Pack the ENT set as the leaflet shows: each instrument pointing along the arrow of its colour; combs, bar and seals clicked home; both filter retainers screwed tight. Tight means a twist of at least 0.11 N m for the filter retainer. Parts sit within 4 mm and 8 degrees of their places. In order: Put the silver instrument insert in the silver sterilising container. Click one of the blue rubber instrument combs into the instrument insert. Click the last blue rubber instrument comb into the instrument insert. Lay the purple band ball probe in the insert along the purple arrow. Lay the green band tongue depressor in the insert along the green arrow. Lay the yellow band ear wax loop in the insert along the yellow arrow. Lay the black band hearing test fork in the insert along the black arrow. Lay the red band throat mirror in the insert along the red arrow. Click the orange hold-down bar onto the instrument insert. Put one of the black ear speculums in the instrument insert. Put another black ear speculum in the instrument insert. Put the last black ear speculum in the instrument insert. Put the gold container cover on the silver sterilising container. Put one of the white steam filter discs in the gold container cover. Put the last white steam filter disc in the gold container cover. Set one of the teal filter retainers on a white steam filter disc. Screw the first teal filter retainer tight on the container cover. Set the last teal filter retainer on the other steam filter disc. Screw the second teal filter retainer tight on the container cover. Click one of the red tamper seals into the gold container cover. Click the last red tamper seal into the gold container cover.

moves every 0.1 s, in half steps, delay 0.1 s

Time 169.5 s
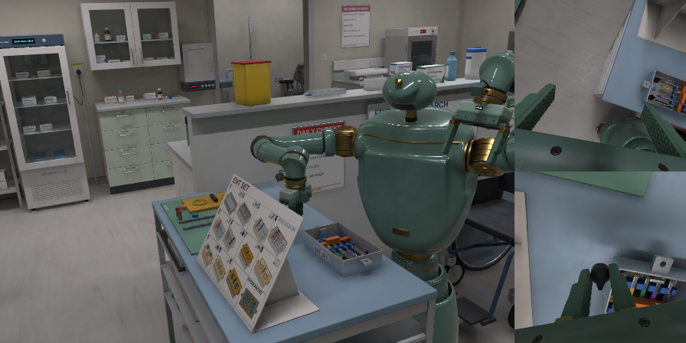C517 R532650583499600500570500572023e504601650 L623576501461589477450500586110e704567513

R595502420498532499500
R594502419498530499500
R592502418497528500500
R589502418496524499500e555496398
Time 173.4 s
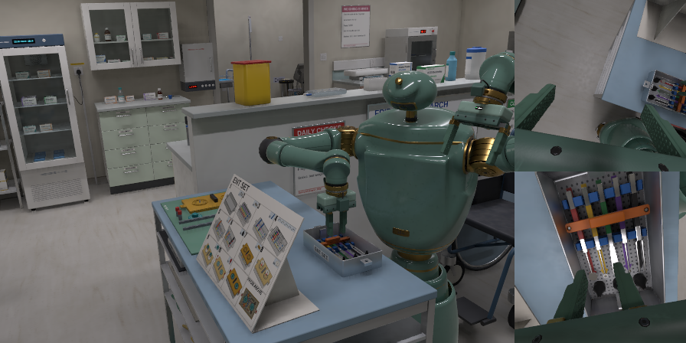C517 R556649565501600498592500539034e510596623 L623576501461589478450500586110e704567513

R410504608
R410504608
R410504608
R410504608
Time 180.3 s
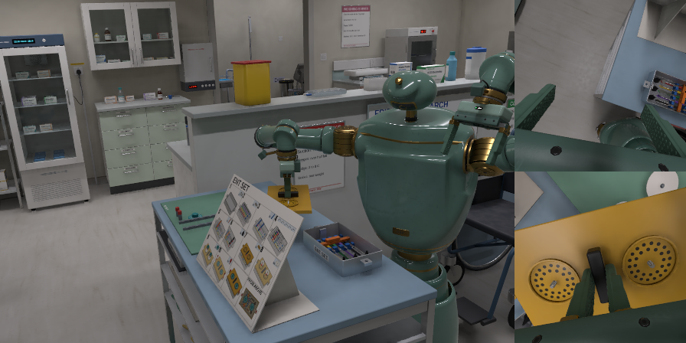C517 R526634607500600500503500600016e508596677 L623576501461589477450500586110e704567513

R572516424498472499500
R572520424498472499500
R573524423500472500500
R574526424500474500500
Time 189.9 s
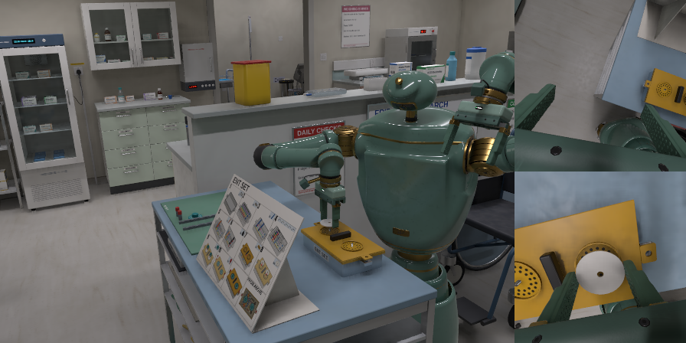C517 R556649582500600499461501592059e507605634 L623576501461589477450500586110e704567513

hold
R500508500
R500518500
R499520502
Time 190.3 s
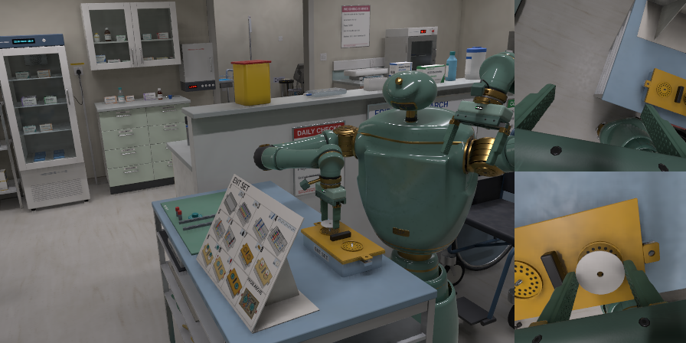C517 R556650581500600499461501592059e507606634 L623576501461589477450500586110e704567513

R499516502
R502512501
R500508500499500502500
R500504500
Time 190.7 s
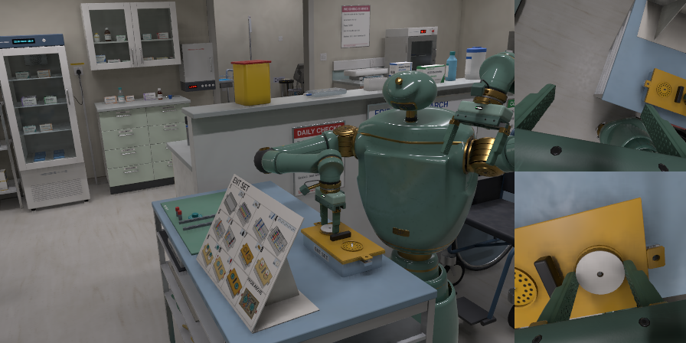C517 R556654581501600499461501592059e507608634 L623576501461589477450500586110e704567513

hold
hold
R502500501500500500510
hold
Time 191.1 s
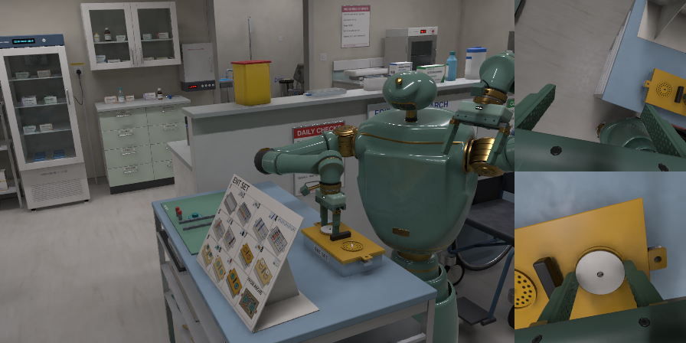C517 R556654581500600499461501592059e507609634 L623576501461589477450500586110e704567513

hold
hold
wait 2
R500474500
R496448505
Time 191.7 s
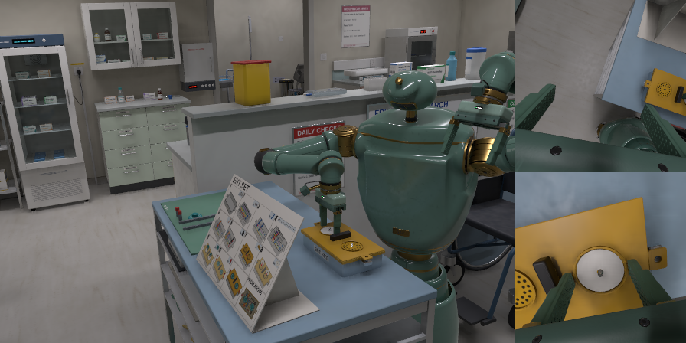C517 R556654581500600499461501592069e507609634 L623576501461589477450500586110e704567513

R482424519
R464416538500500500505
R442422559500498497500e485458588
R427440575
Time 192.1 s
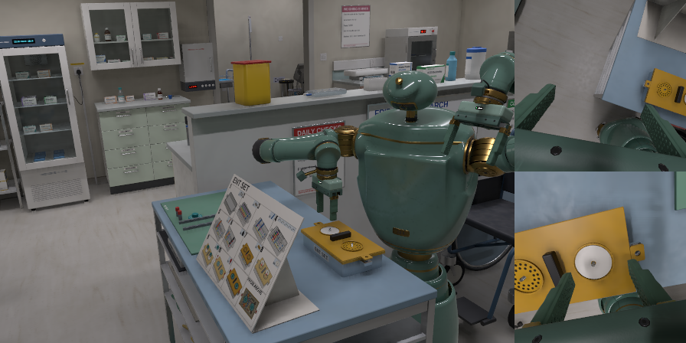C517 R553641585500600498461502592069e505598639 L623576501461589477450500586110e704567513

R416460584501498498500
R414478587502498501500
R414500590502496501500
R414522590
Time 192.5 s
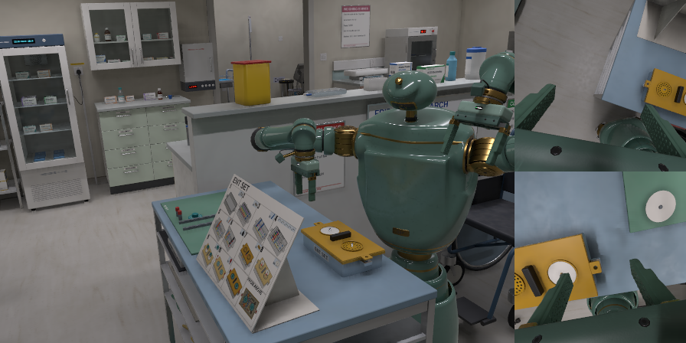C517 R536632601500600498459502591074e505595665 L623576501461589477450500586110e704567513

R418542585
R425560581502498501500
R440576565
R455586549
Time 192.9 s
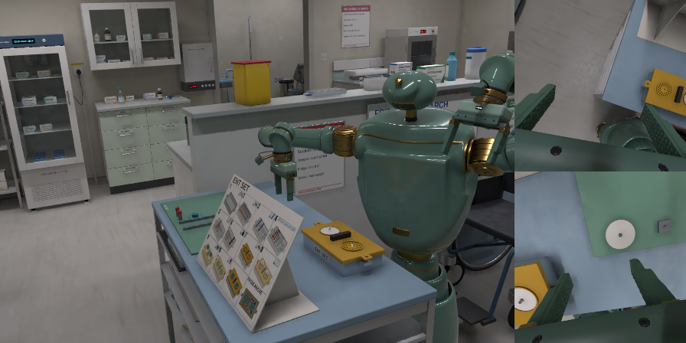C517 R520639618501600498458502591074e513598690 L623576501461589477450500586110e704567513

R476580527
R490562512
R497534503500498503500
hold
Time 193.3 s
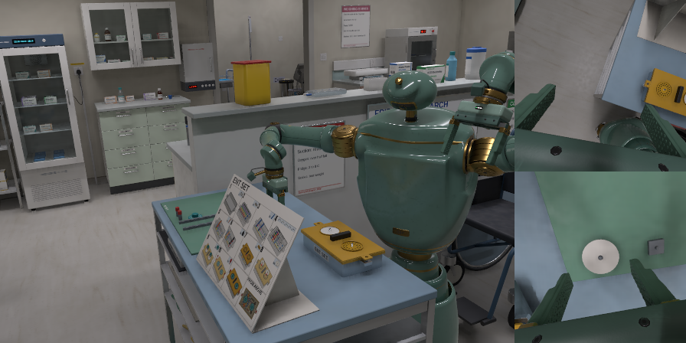C517 R514655625500600498457502590074e517598698 L623576501461589477450500586110e704567513

hold
hold
R500520500
R501538498500502500500
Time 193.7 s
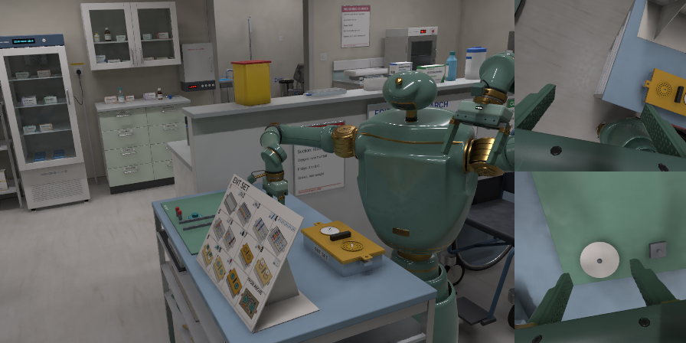C517 R514656625499600498456501590074e517598698 L623576501461589477450500586110e704567513

R503542500
R502534501500500500500
R502524501
R500516500
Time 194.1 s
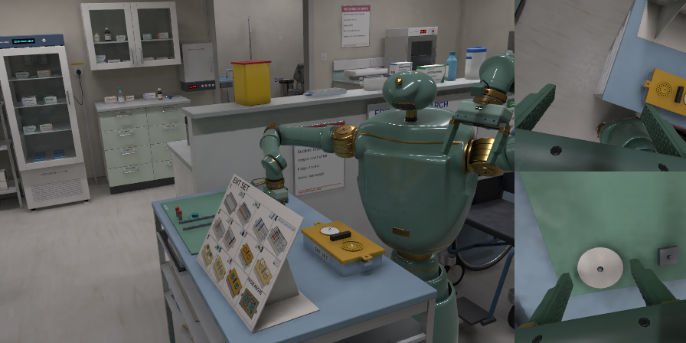C517 R514664624500600498457501590074e517599697 L623576501461589477450500586110e704567513

R500508500
hold
hold
R499498502500500500481
